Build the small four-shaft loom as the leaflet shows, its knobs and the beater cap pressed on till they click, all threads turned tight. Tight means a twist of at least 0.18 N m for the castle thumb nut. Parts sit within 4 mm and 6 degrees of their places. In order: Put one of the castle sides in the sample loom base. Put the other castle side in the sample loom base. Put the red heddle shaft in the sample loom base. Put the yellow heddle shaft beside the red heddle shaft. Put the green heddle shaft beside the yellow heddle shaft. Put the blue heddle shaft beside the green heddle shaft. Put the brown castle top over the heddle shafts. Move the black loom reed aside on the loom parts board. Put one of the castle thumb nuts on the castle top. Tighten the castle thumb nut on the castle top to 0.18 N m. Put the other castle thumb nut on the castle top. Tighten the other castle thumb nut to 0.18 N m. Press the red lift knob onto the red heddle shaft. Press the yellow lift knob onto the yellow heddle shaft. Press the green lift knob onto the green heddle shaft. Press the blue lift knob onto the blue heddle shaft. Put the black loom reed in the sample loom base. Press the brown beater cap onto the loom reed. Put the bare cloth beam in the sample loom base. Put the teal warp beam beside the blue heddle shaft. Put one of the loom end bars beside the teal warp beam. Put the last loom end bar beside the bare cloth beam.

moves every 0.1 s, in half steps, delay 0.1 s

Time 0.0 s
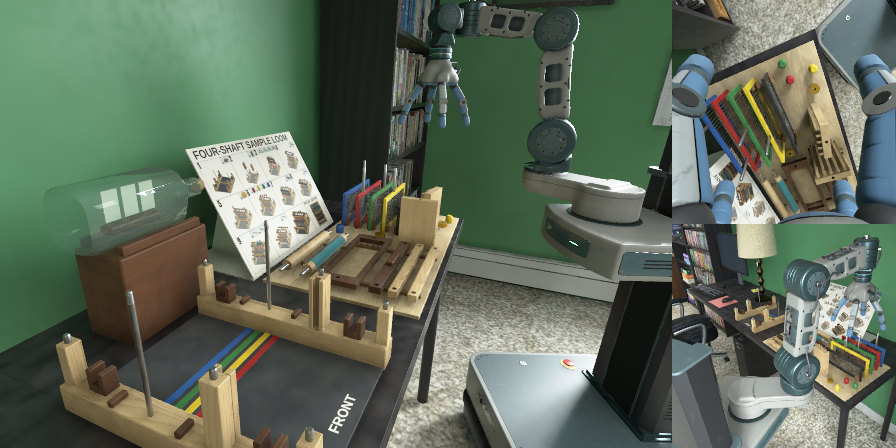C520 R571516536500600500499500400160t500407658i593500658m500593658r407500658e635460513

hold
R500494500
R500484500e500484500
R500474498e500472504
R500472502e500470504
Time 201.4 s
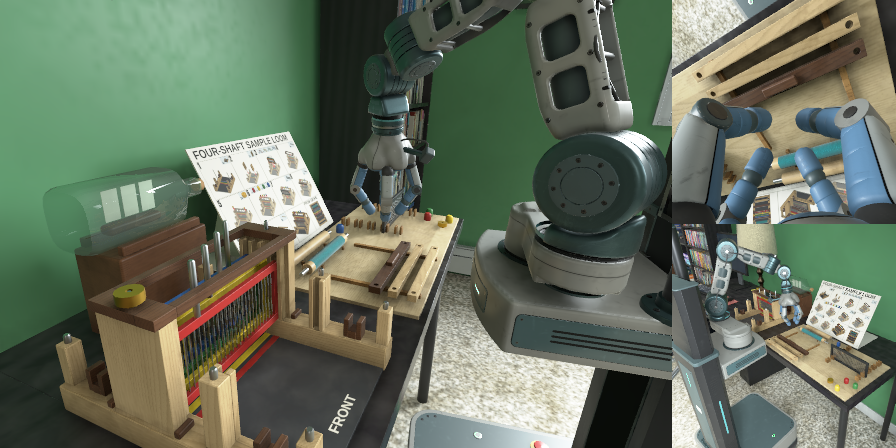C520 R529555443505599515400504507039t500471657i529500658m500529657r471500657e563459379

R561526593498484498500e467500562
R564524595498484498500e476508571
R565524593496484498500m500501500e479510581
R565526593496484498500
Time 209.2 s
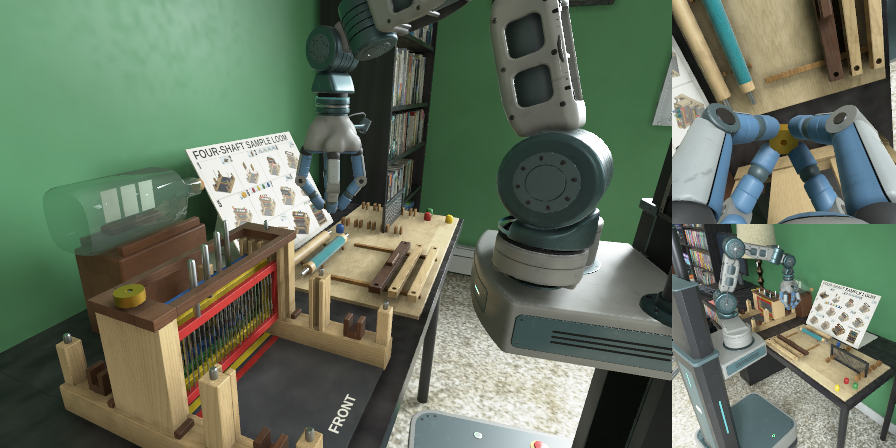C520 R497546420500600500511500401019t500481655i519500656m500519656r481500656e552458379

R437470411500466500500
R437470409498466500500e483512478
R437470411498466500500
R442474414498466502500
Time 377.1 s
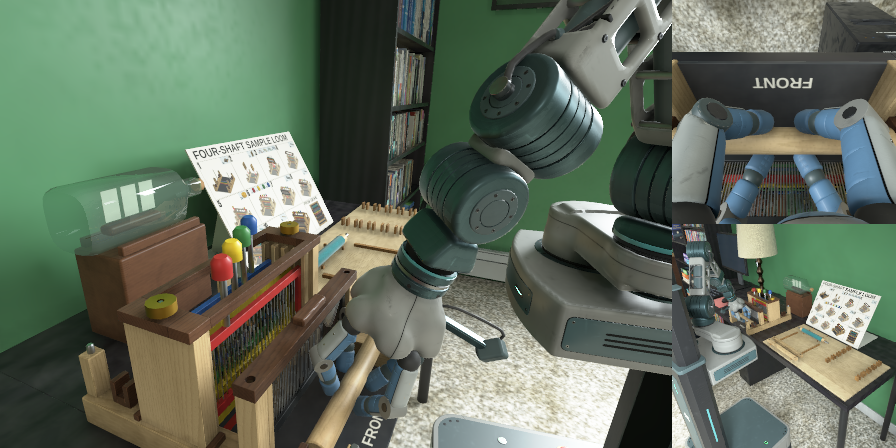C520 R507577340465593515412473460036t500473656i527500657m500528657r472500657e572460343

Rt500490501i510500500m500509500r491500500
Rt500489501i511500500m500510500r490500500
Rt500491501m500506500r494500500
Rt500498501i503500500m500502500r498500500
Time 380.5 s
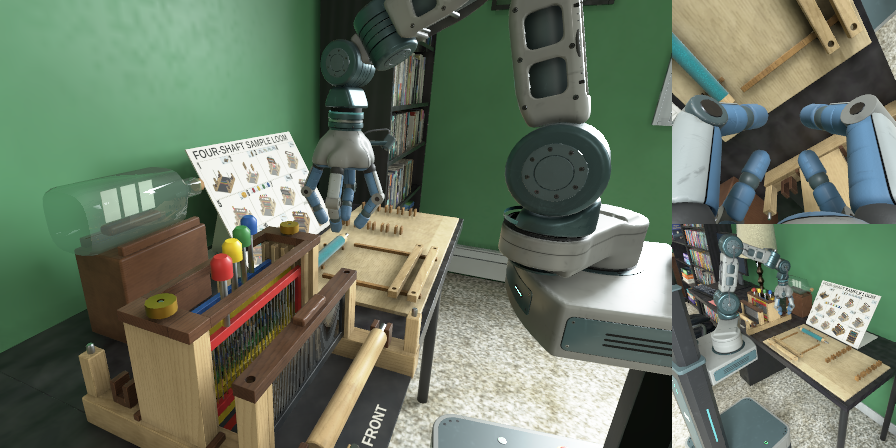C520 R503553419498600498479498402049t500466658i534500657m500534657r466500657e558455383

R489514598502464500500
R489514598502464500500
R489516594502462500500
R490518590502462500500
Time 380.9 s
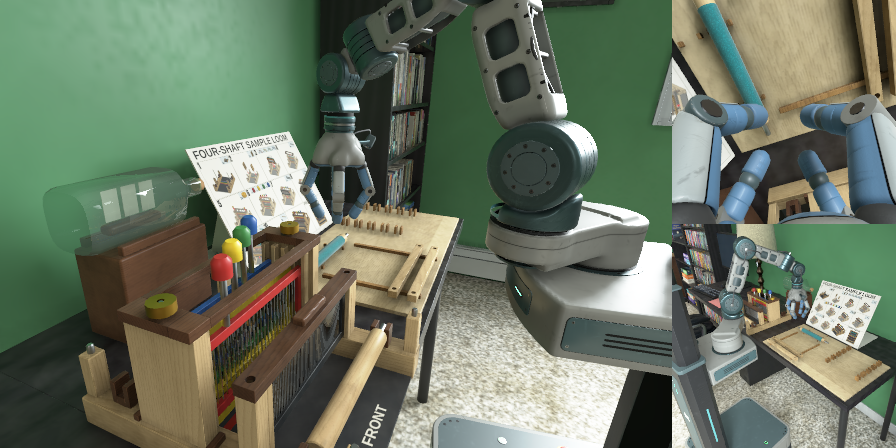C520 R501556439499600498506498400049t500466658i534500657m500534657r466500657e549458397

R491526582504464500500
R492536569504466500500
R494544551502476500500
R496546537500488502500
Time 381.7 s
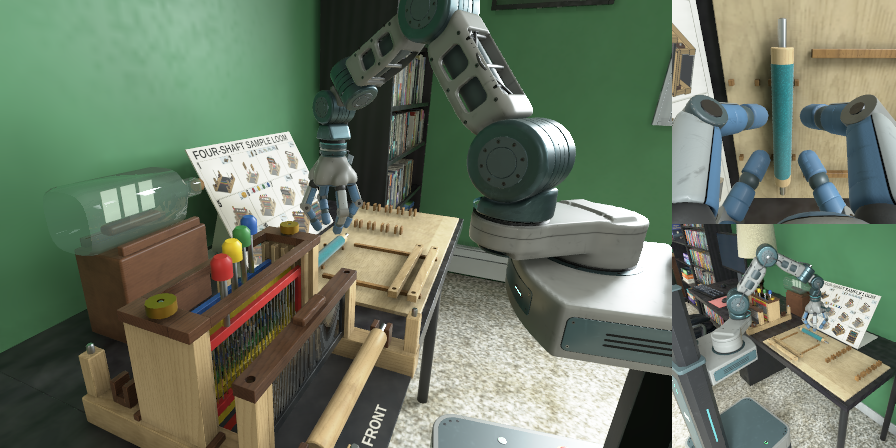C520 R499573463500600499538499407049t500466658i534500657m500534657r466500657e539468417

R500522502
hold
hold
R500500498
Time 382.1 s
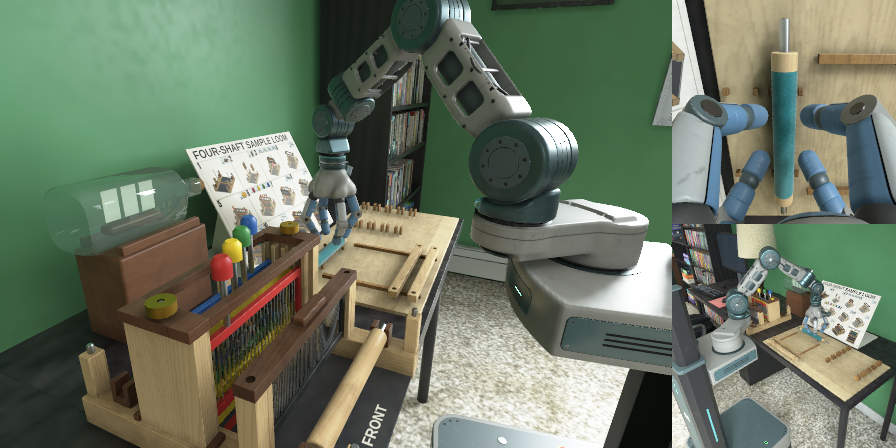C520 R499578463500600500538500407049t500466658i534500657m500534657r466500657e537470419

R500504498
R500508498
R500512500
R500512500
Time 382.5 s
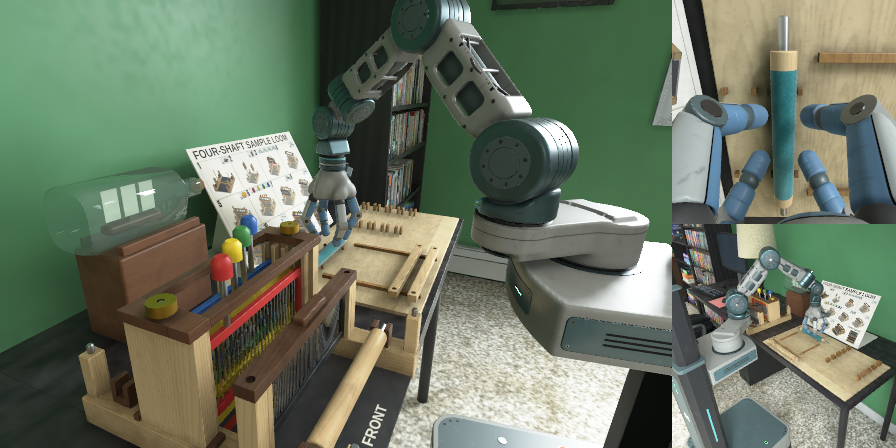C520 R499579463500600500538500407049t500466658i534500657m500534657r466500657e537471419

R498512498
R498512498
R500512500
R500510500
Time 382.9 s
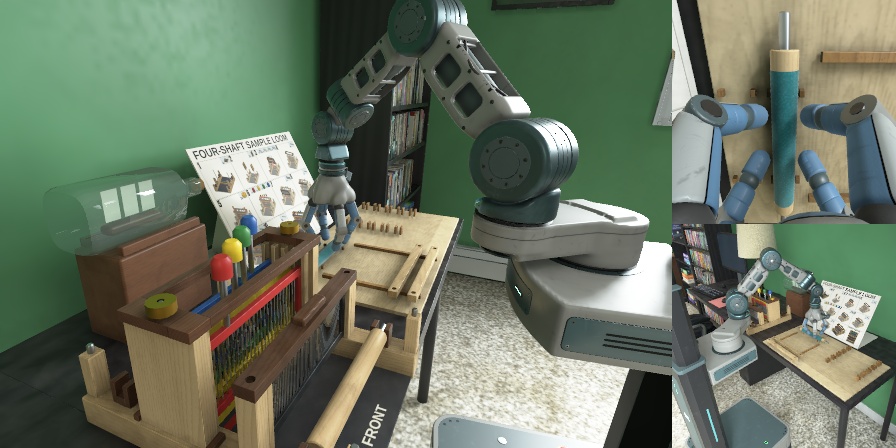C520 R498582463500600500537500407049t500466658i534500657m500534657r466500657e536472420

R500510500
R500512500
R500512500
R500512500
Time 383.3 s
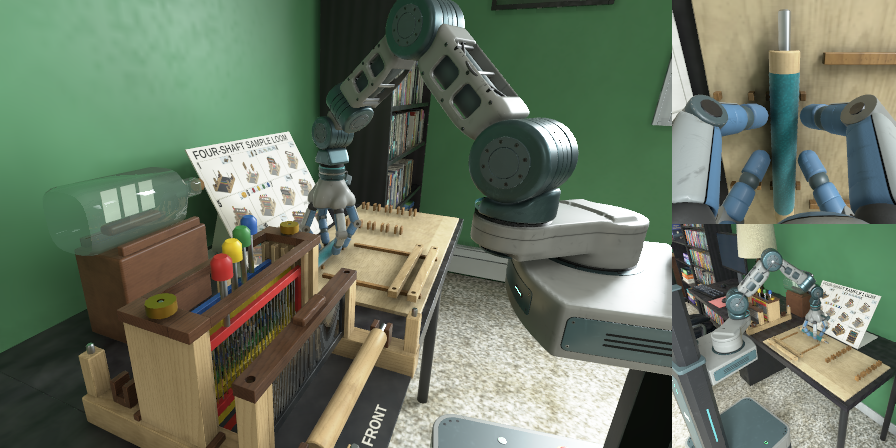C520 R499584463500600500537500407049t500466658i534500657m500534657r466500657e535473421

R500512500
R500510500
R500506500
hold
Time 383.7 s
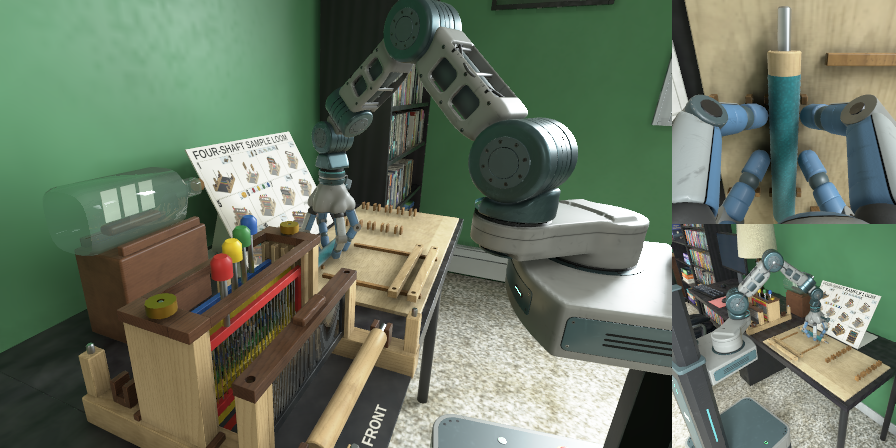C520 R498587463500600500537500407049t500466658i534500657m500534657r466500657e534474422

hold
Rt500505500i496500500m500496500r504500500
hold
Rt500505500i496500500m500496500r504500500
Rt500505500i496500500m500496500r504500500
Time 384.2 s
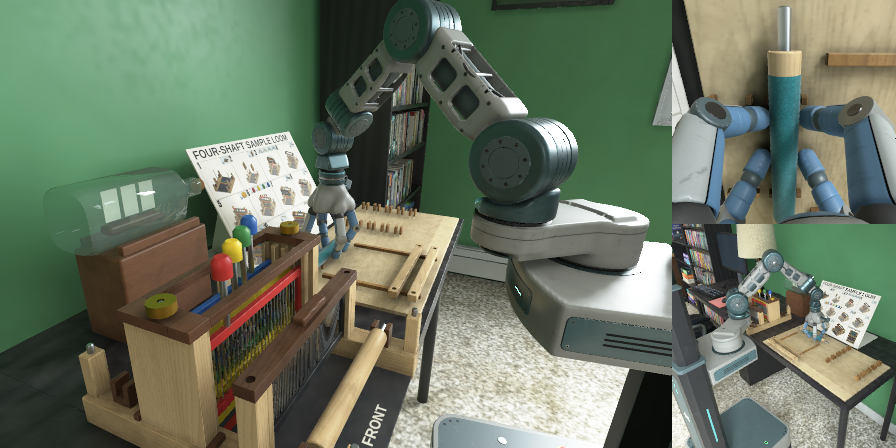C520 R498587463500600500537500407042t500470658i531500657m500531657r469500657e534474422

Rt500500499i501500500m500501500r505500500
Rt500510496i485500494m500485494r515500494
Rt500523488i465500481m500465481r533500481
Rt500534479i451500464m500451464r546500465
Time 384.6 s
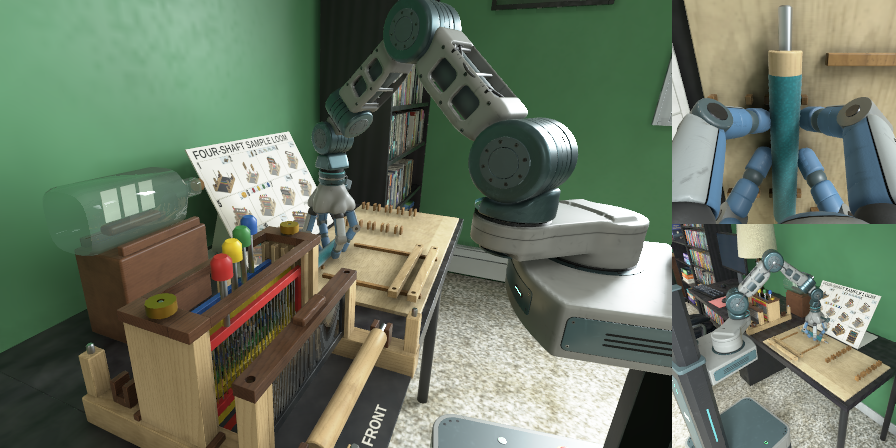C520 R498587463500600500537500407037t500473657i529500657m500529657r473500657e534474422

Ri452500464m500452464r546500465
hold
Rt500531481
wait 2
R500484500
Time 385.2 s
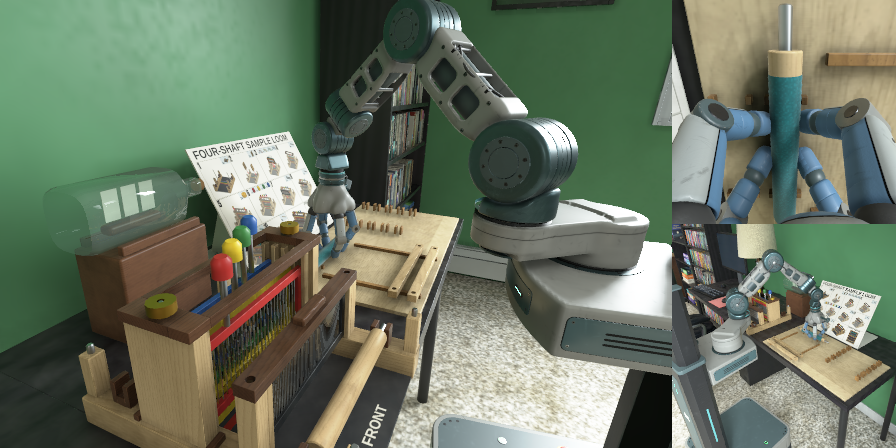C520 R498587463500600500537500407033t500475655i527500656m500527656r475500656e534474422

R500464500
R497438494
R492422485
R486418469
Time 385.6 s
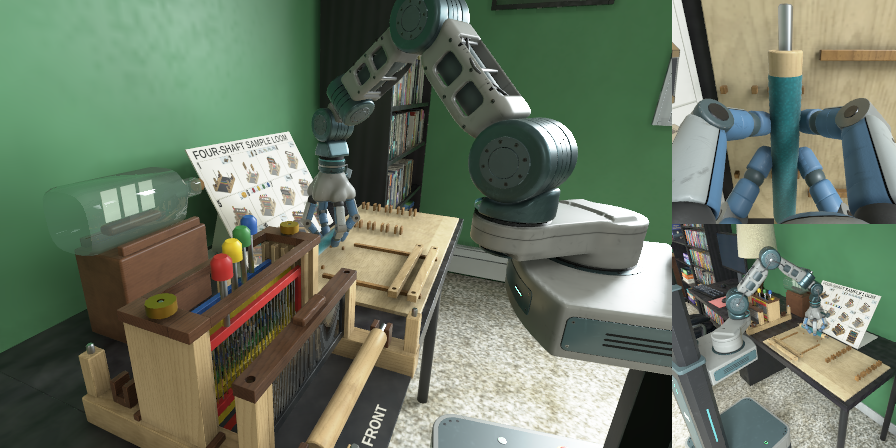C520 R498578462500600500537500407033t500475655i527500656m500527656r475500656e536471419

R479424458
R471436443
R466448430
R460460416
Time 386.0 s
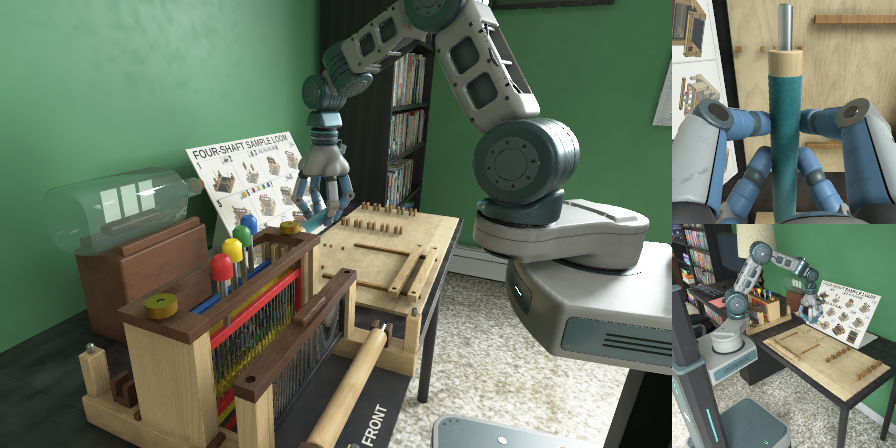C520 R493562452500600500537500407033t500475655i527500656m500527656r475500656e540464409

R455468409
R451472405t500530482i453501464m501453463r544501466e494500446
R450472403e492504449
R452472401
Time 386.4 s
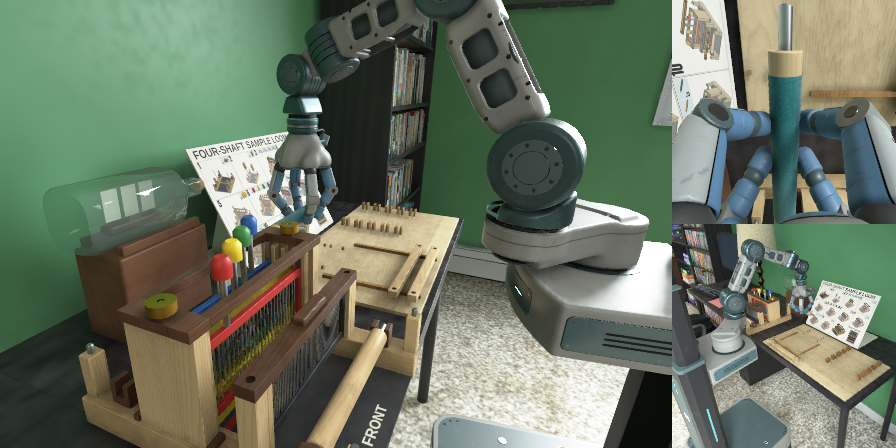C520 R483556432500600501537500407033t500475655i527500656m500527656r475500656e540462398

R452472403
R453472405
R452472403i453501464m501453463r544501466
R452472403i453501464m501453463r544501466
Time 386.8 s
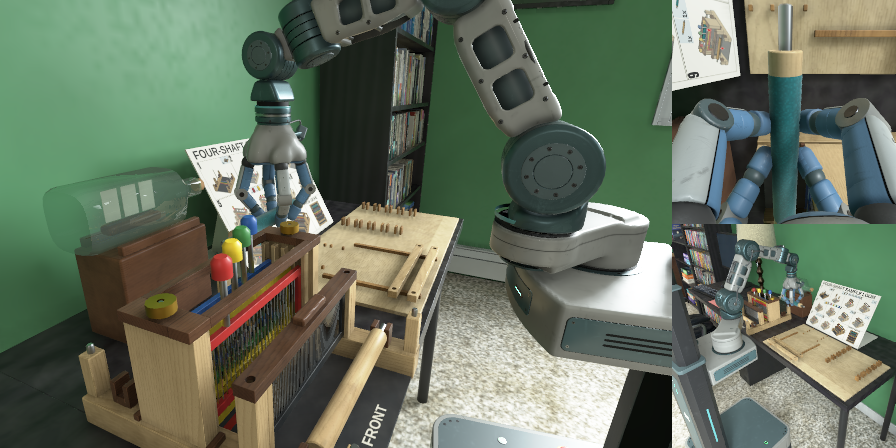C520 R473550412500600501537501407033t500475655i527500656m500527656r475500656e538463388

R452472403i453501464m501453463r544501466
R450472403i453501464m501453463r544501466
R451472405i453501464m501453464r544501467
R453474405i453501464m501453464r544501467e468526464
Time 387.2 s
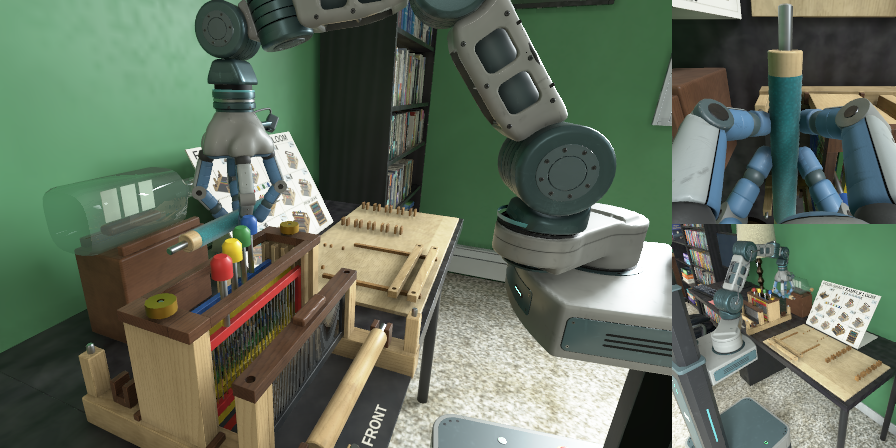C520 R462544391500600501537501407033t500475655i527500656m500527656r475500656e533465381

R455476409i453501464m501453464r544501467e466530466
R461492424i453501464m502453464r544501467e467530474
R468512447t500530483i453501464m502453464r544501467e470528481
R476534471i453501464m502453464r544501467
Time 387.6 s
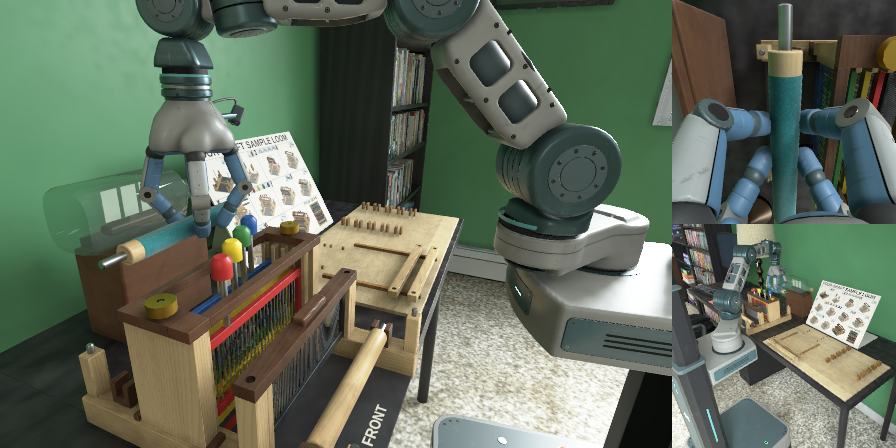C520 R453541373501600501537501407033t500475655i527500656m500527656r475500656e526471374

R484548486i453501463m502453463r544501466
R488560497i453501464m502453463r544501467
R490566503i453501464m502453463r544501467
R492560503i453501464m502453463r544501467
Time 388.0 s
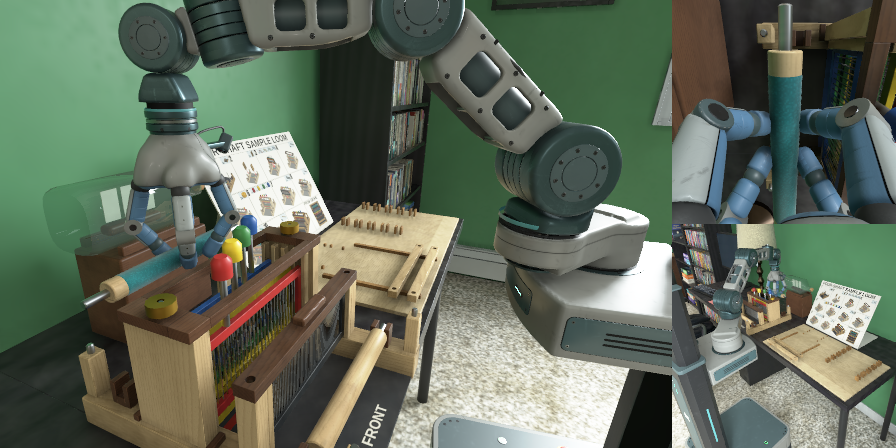C520 R450552370500600501537500407033t500475655i527500656m500527656r475500656e521476372

R496550502498500500500i453501464m502453463r544501467
R502544500498500496500i453501464m502453463r544501467
R508540499495500491500i453501464m502452463r544501467
R513540494492500485500i453501464m502452463r544501467
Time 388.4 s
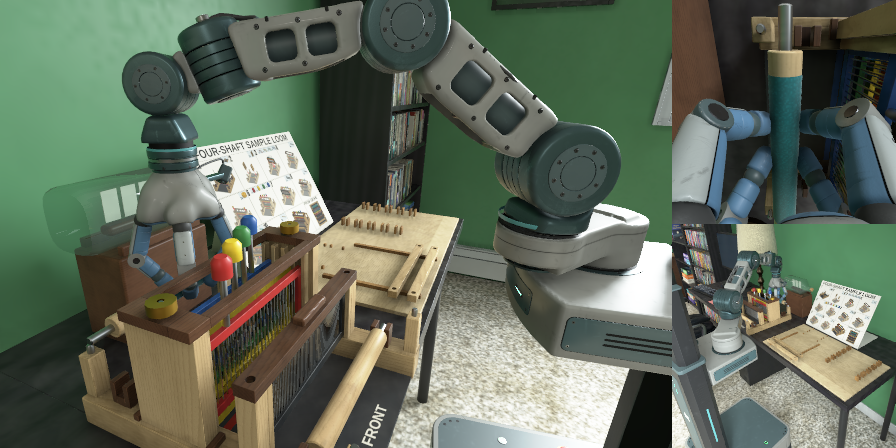C520 R449563371503600499537498407033t500475655i527500656m500527656r475500656e518479373

R515536494492500483500i453501464m502452463r544501467
R517532494492500483500i453501463m502452463r544501467
R517526494494500487500t500529483i453501463m502452463r544501467
Ri453501463m502452463r544501467
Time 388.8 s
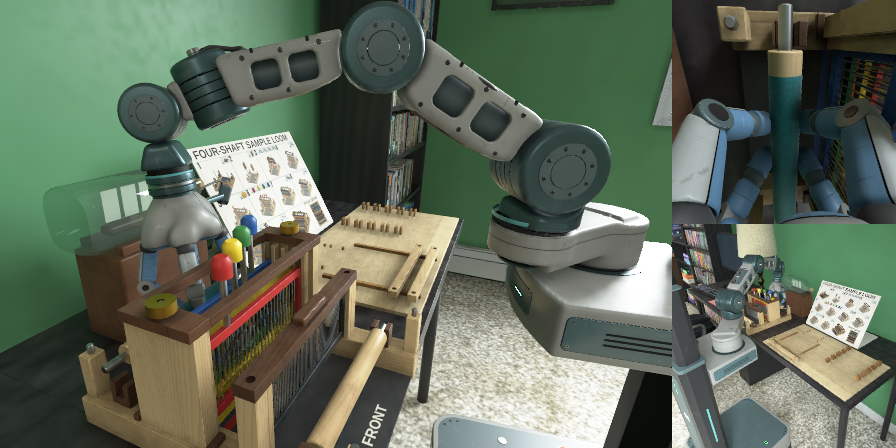C520 R453570369515599494537489408033t500475655i527500656m500527656r475500656e513485376

R504504500498500498500i453501463m502452462r544501466
Ri453501463m502452462r544502467
Ri453501463m502452462r544502467
Ri453501463m502452462r544502467
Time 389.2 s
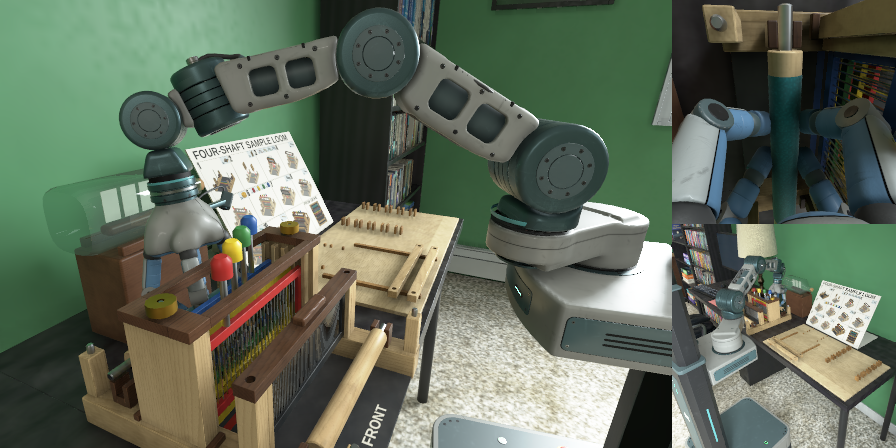C520 R454572369517598493536487408033t500475655i527500656m500527656r475500656e512487377

R502500498i453501463m502452462r544502467
R502504498498500500500i452501463m502452462r544502467
R504508500i452501463m502452462r544502467
R502512502i452502463m502452462r544502467
R500512500i452502463m502452462r544502467
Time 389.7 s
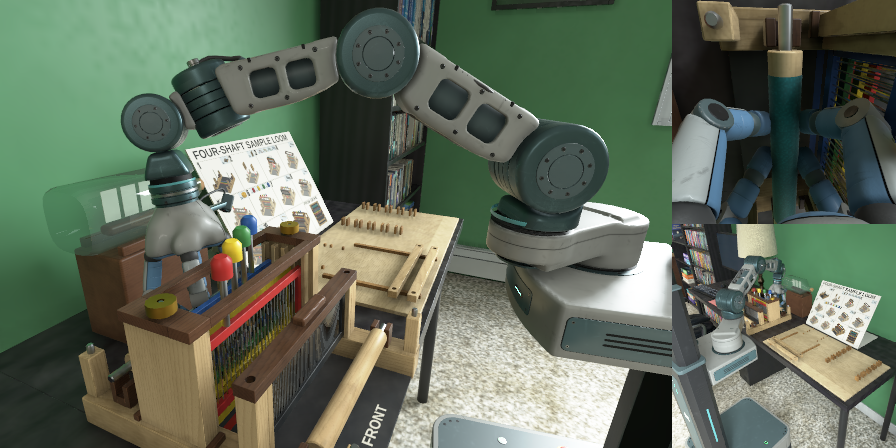C520 R454573368517598492536487408033t500475655i527500656m500527656r475500656e512487378

R500510498t501529484i452502463m502452462r544502467
R500510500i452502463m502452462r544502467
R502510500i452502463m502452462r544502467
R500512500i452502462m502452462r544502467
